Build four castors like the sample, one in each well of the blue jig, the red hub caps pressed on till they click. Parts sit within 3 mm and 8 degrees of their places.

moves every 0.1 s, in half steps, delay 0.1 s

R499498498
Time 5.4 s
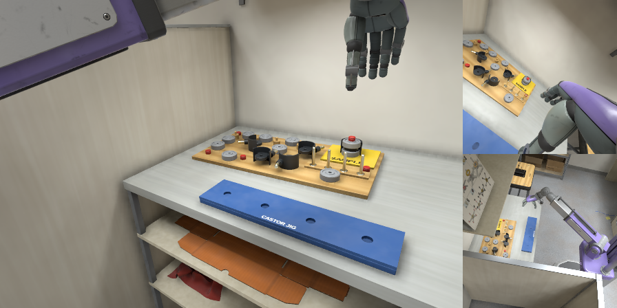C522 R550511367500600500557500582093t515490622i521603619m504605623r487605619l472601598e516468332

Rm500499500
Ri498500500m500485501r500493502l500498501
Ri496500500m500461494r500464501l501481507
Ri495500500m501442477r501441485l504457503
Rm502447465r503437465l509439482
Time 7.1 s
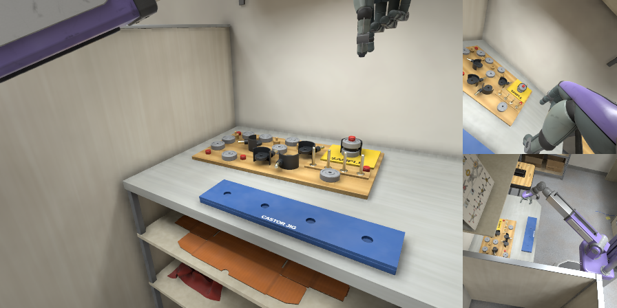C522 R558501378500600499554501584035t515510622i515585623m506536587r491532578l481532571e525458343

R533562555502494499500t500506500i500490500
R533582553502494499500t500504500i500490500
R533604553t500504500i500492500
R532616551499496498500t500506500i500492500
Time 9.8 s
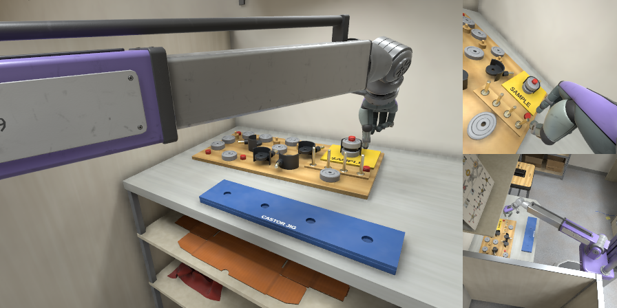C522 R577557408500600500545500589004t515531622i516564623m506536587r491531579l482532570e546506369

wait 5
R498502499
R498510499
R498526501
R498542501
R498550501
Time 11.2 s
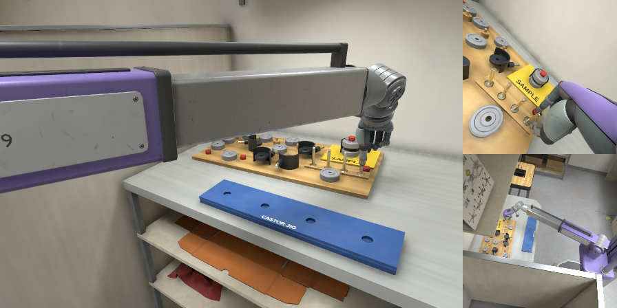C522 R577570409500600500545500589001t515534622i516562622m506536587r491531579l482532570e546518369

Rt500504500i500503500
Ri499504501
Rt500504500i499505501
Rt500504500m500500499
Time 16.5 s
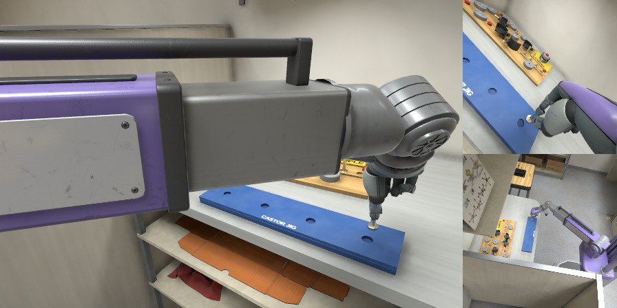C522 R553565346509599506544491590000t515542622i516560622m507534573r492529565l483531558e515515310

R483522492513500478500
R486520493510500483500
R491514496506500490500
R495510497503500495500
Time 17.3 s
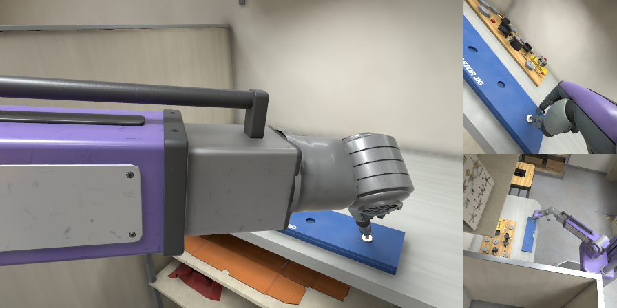C522 R550571344522597513542479588000t515542622i516560622m507534573r492529565l483531558e506523306

hold
hold
R505498503494500510500
R510498506489500520500
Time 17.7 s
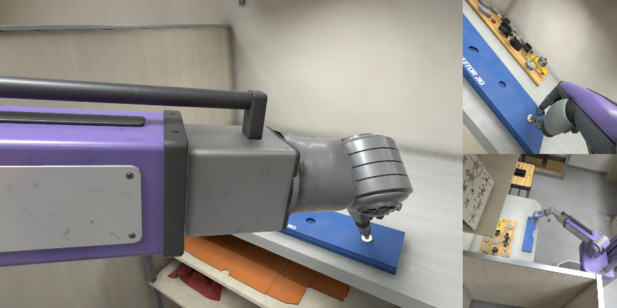C522 R550571344520597512542480589000t515542622i516560622m507533573r492529565l483531558e507523306

R515498508484500527500
R515498508482500527500t501506498i501494499
R513498509483500523500t500502500i500498500r500500499
R510498506488500518500t500499500i500501500m500500501r500500501
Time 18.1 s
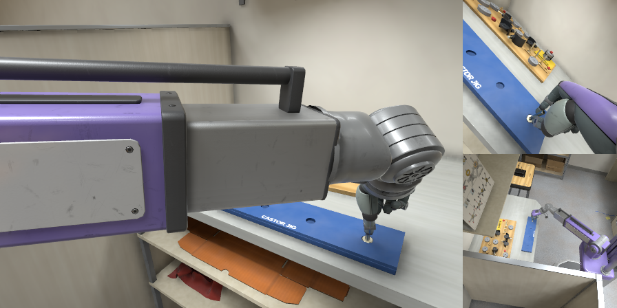C522 R552571346502600501544498590000t515541623i516561622m507533573r492529565l483531558e518518312

Rm500501500r499500500
Rt500500499i500501500m500500499r500500499
Rt500499500i500501500m500500499r500500499
Rt500497500i500503500
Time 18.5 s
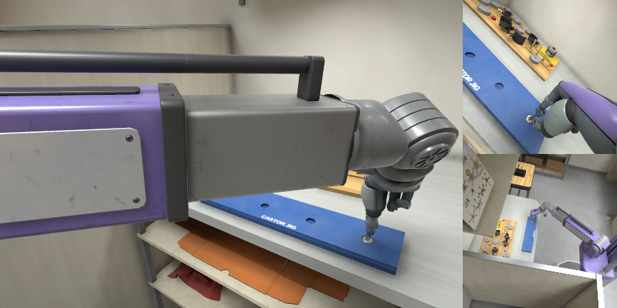C522 R553571346498600498544502590000t515540622i516562622m507534573r492529566l483531558e521517314

Rt500497500i500504500
Rt500496500i500504500m500500503r500500502l500500502
Rt500494499i499505500m500501503r500500503l499501504
Rt500492500i499505501m500500508l500501506
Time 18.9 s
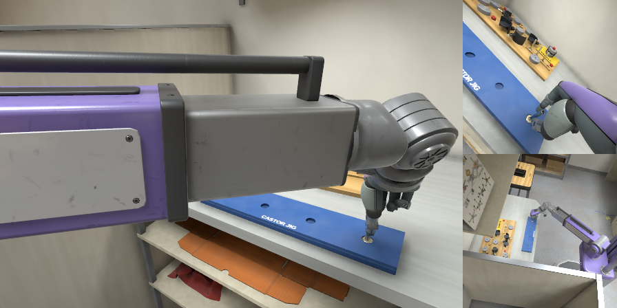C522 R553571346498600498544502590000t514535622i516566622m507534575r492529568l482531559e521517314

R500496500t500496500m499502512r499503510l500501511
R498486501i500499500
R498470501i500496500r499502507
R500456506t501505498i501494499m500501501r500500501l500500502
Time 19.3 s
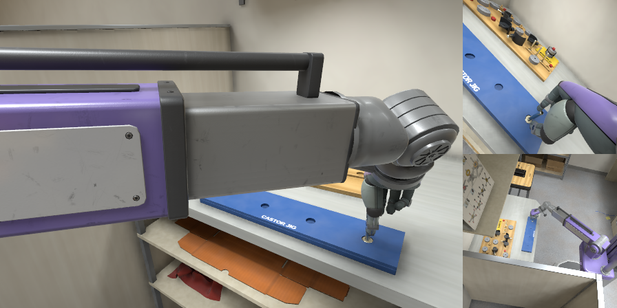C522 R553568346498600498544502590005t514531622i515568623m506536586r491531577l482532570e520515314

R505448517t501500500i499500500m500501501r500500501l500501501
R511460549i500498500
R517478580t500502500m500501500r500500499
R523492608502500499500t501507498i501493499m500498496r500499496l501499497
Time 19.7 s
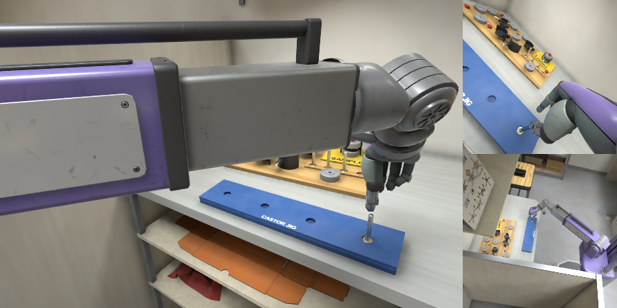C522 R555560355498600498544502590004t515532622i515565623m506536587r492531578l482533570e523509321

R525498626t500499500i500499500m500499500r500500499l500500501
R527498632m500500501
R529498631501500498500l500501502
R529498631r500500501
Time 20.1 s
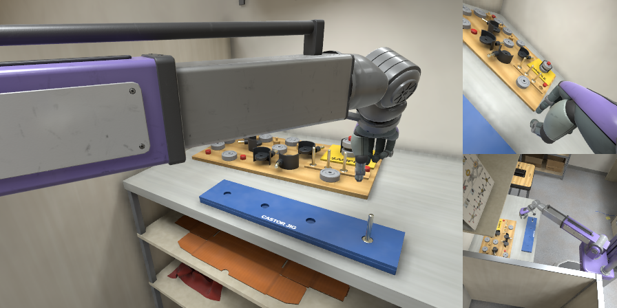C522 R560560377498600498544502590002t515533622i516563622m506536586r492531578l482532570e528509338

R526498630503500497500
R524498620
R523498608
R518498584
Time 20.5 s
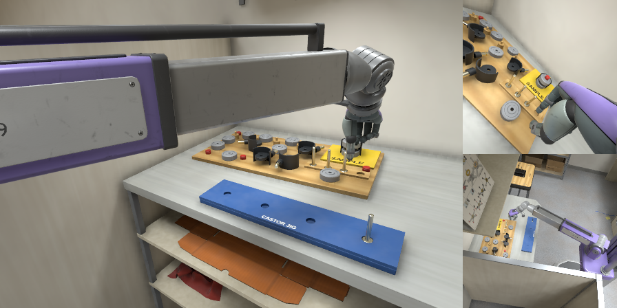C522 R566560406499600499544501590004t515531622i515564622m506536587r492531578l482533570e536509366

R512498561
R507498535
R502498516
R499498504
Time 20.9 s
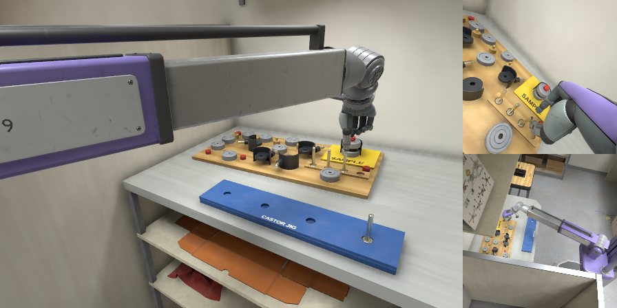C522 R568560415500600499544501590004t515531622i515564622m506536587r492531578l482533570e539509374

R498498501502500499500
hold
hold
hold
hold
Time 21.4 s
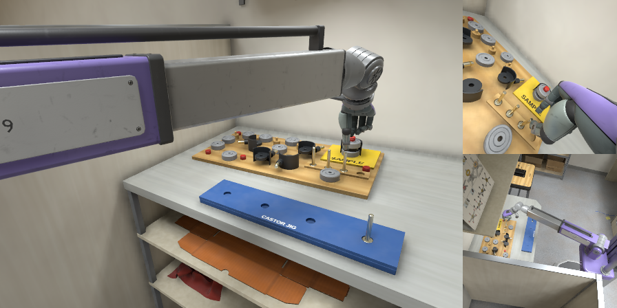C522 R568560415500600500544500590004t515531622i515564622m506536587r492531578l482533570e538509374

hold
R499496496
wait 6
R499502498
R499508498
R499520498
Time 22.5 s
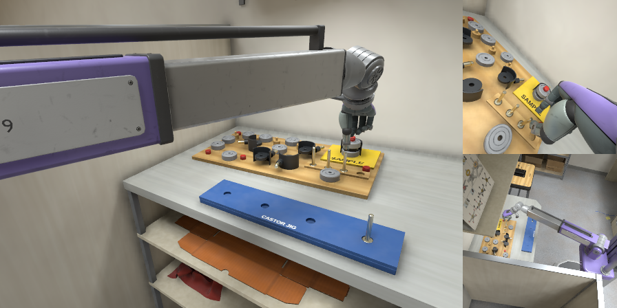C522 R568561415500600500544500590004t515531622i515564622m506536587r492531578l482533570e538510374

R498532499
R498538499
R499536498t500502500i500498500
R499526496t500506500i501495499
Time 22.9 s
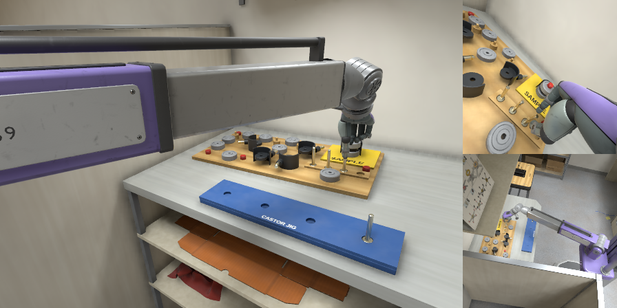C522 R568566415500600500544500590004t515531622i515564622m506536587r492531578l482533570e538515374

R497516495
Rt500505500
Rt500504500i500503501
Rt500504500i499504501
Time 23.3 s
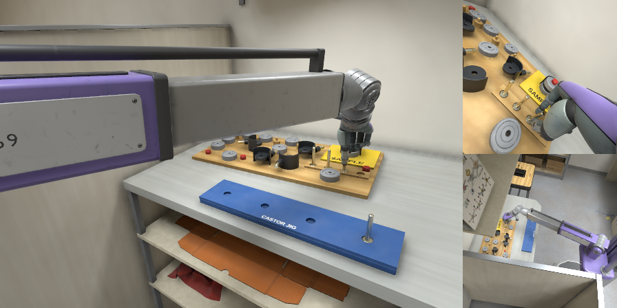C522 R568571414500600500544500590000t515537622i516559622m506536587r492531578l482533570e538519373

Rt500504500
Rt500505500i500498500
Ri501496499
Ri501495499
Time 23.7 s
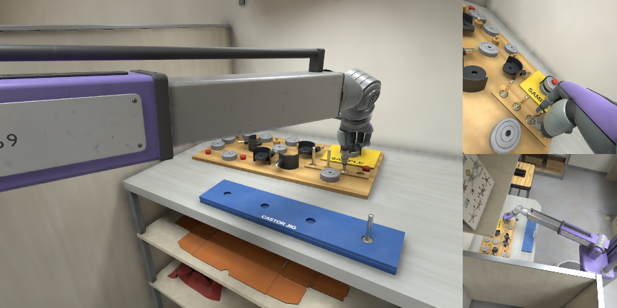C522 R568571414500600500544500590000t516540623i516562622m506537587r492531578l482533570e538519373

Rt500502499i500501500
Rt500507497i500497500m500499498r500500498l501500499
Rt501511495i501494499m500498496r500499496l501499496
Rt500510496i501492498m500498496l502499496
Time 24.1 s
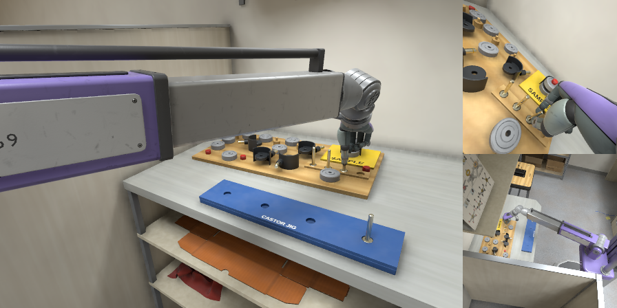C522 R568571414500600500544500590000t516541623i516561622m506537587r492531578l482533570e538519373

Rm500498496r500499496l502499496
Rm500498496r500499496l501499496
Rm500498496r500499496l501499496
Rm501498496r500499496l501499496
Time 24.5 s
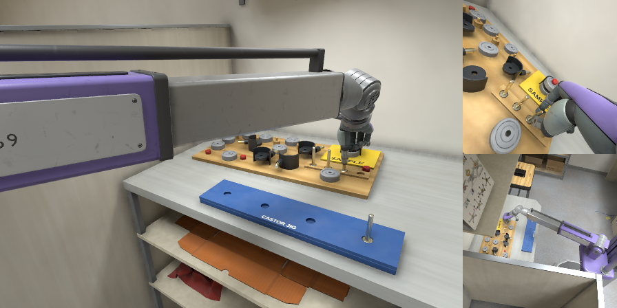C522 R568571414500600500544500590000t516541622i516560622m506536584r492530573l483531564e538519373

R499490498m501498496r500499496l501500497
R499478498m501499496r500499496l501500497
R499466498
R498458499m500499496r500500496l500500498
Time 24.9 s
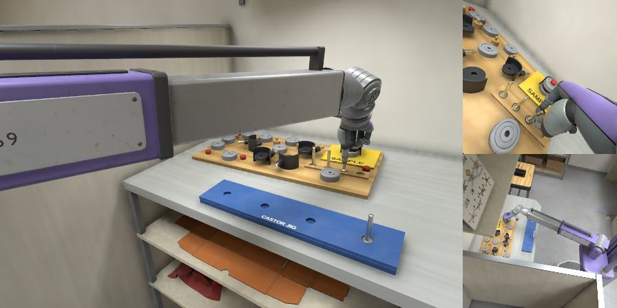C522 R568568414500600500544500590000t516541622i516560622m507536581r492529569l484531560e538516373

R491462490500498500500
R483476474500494500500m500499496r500500497
R465490447500490500500m500499496r500500497
R448496421500486500500
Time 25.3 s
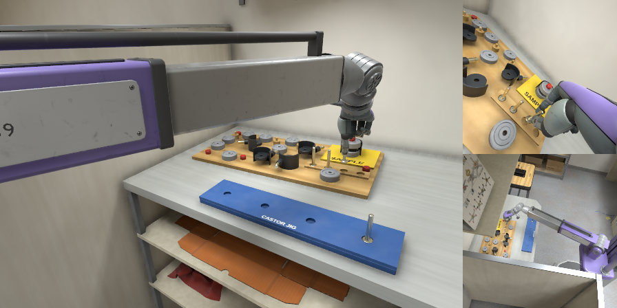C522 R566562411500600500541500591000t515541622i516560622m507535578r492529567l483531558e535511368

R434498402500482500500m500499496
R427500391500478500500
R425504390500478500500
R423504388499478502500t501508497m500498498
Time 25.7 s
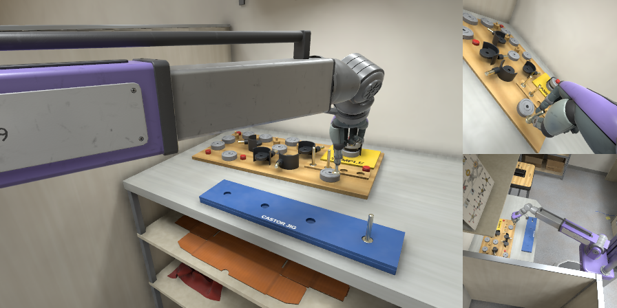C522 R552563391501600500529499596000t515542622i516560622m507534575r492529566l483531558e524512348

R428504393499480502500
R434504400498480501500
R445504417500482500500
R456504435499486502500
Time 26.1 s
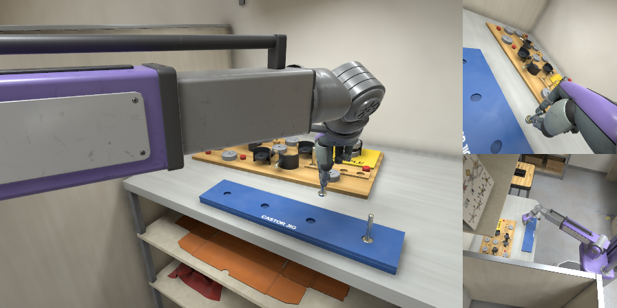C522 R540564373501600500518499598000t515541622i516560622m507533574r492529566l483531558e515512334

R472502456499492502500
R486502477
R494500491
hold
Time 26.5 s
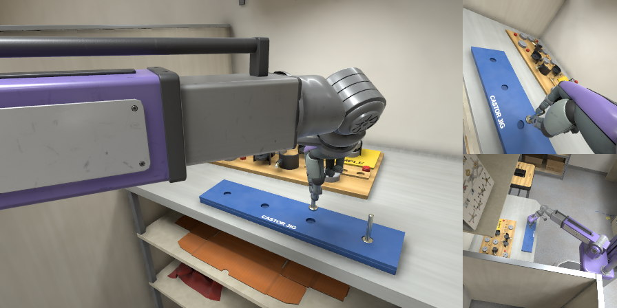C522 R533564363500600500511500599000t515541622i516560622m507533574r492529566l483531558e510513326

hold
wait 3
R500500500
hold
hold
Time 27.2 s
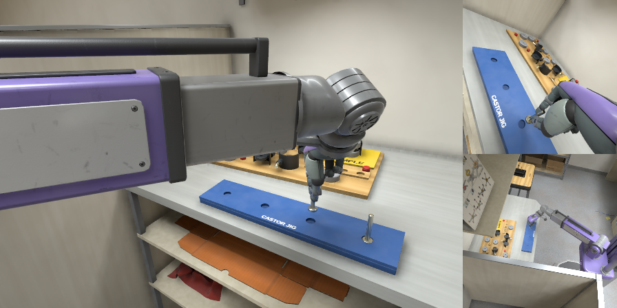C522 R533565363500600500511500599000t515541622i516560622m507533574r492529566l483531558e511513326

hold
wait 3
R496502493509498494500
R491508488515498488500
R487514483523500484500
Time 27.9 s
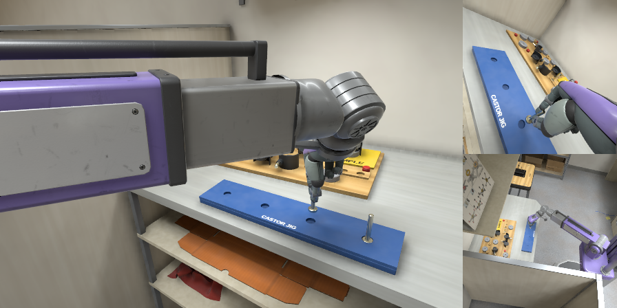C522 R533565363503600503510496599000t515541622i516560622m507533574r492529566l483531558e510513325

R487516483524500481500
R490516484521500484500
R493512488515500488500
R494510493511500493500
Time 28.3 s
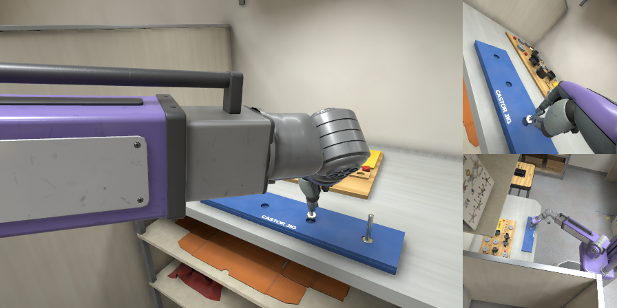C522 R531569360515597519509479597000t515541622i516560622m507533574r492529566l483531558e501521315

R495508495503500497500
R496508493
R496506493
R497504495
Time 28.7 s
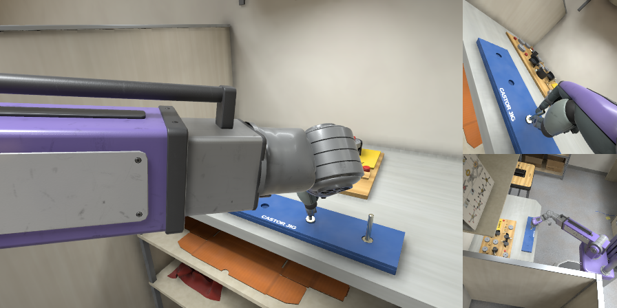C522 R530570359516596521509478597000t515541622i516560622m507533574r492529566l483531558e500523314

hold
hold
hold
R503498503491500506500
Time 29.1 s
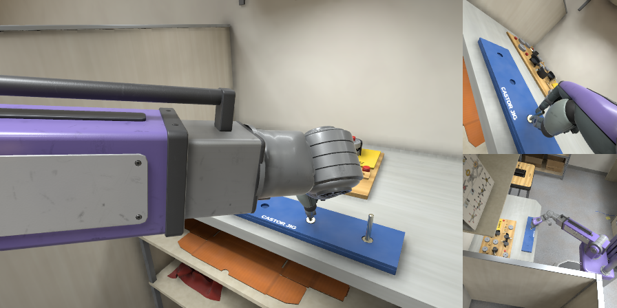C522 R530571359516596521509478597000t515541622i516560622m507533574r492529566l483531558e500524313

R506498509483500513500
R509498512478500518500
R510500514476500519500t501506498i500494499m500500499
R507498512479500516500t500502500i500498500r500500499
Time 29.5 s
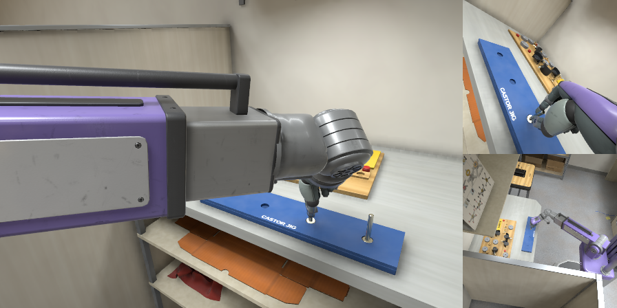C522 R531571360507599510510490599000t515541622i516560622m507533573r492529566l483531558e504521318

R506498507484500510500t500499500i500501500m500500501r500500501
R503498503491500506500m500500501r499500500
Rt500499499i500501500r500500499
Ri500501500r500500499
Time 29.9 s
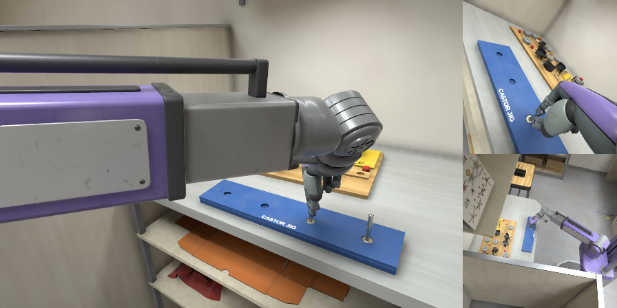C522 R532571362500600500510500599000t515540622i516561622m507533574r492529566l483531558e510518324

Rt500497500i500503500
Ri500503500
Rt500496500i500504500m500500502r500500502l500500502
R499498498t500496500m500501507r500500505l499501505
